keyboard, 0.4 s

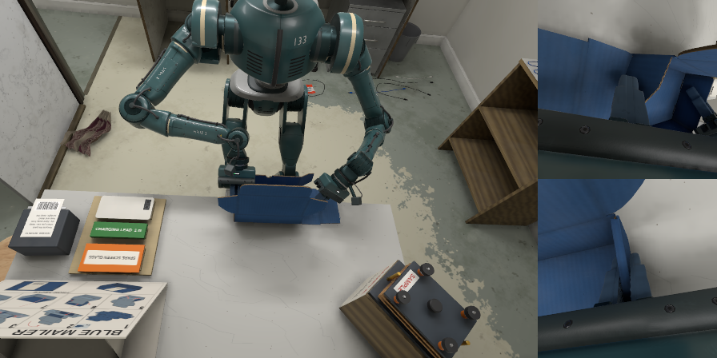R -20 850 423, 0 74 -67, -100 0 0, 8. L 220 850 422, -59 71 -39, -77 -64 0, 0. Base. Camera 1687, 9 85 52, 99 -10 0

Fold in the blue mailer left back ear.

R> x4 L> a46 w1 l6
